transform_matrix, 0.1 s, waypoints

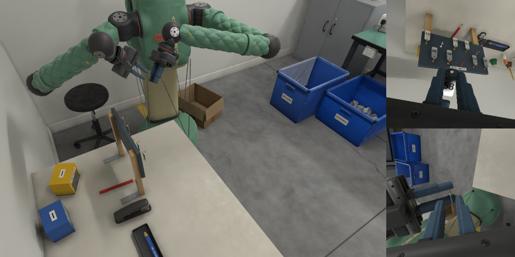R 657 -255 424, -11 64 -76, 40 -67 -62, 18. L 651 -215 379, 38 -55 -74, 91 37 19, 19. Base. Camera 1562 -408 985, -66 27 -70, 37 93 1
right matrix: 0.910 0.399 -0.112 0.657 0.373 -0.671 0.640 -0.255 0.181 -0.624 -0.760 0.424; gripper: 0.018
left matrix: -0.173 0.909 0.379 0.651 0.746 0.372 -0.553 -0.215 -0.643 0.187 -0.742 0.379; gripper: 0.019
base: 0.000 0.000 0.000

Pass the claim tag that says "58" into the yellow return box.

right matrix: 0.910 0.400 -0.112 0.655 0.373 -0.671 0.641 -0.237 0.181 -0.625 -0.760 0.397
left matrix: -0.177 0.909 0.377 0.651 0.747 0.374 -0.551 -0.215 -0.641 0.184 -0.745 0.379; gripper: 0.000
base: 0.000 0.000 0.001
